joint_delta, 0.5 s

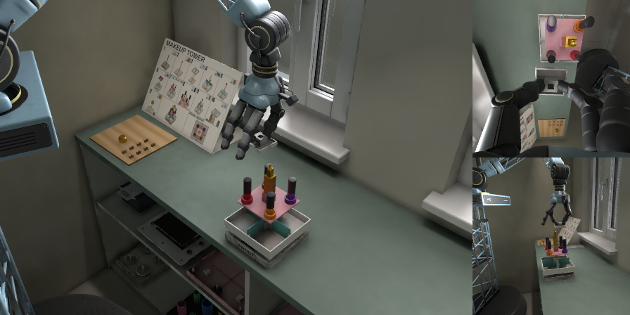R joints -31 55 -53 110 59 49 107, 665 -90 297, -3 -1 -100, -95 -31 3, 20, tips 0 -23 175, 30 102 173, 0 20 178, -30 98 175. Torso joints 710. Base. Camera 165 -1034 1009, 33 73 -59, 91 -41 0

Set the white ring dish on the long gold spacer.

R573482485494471516407486t500514495i500492503m500478491r500497501 B500500500
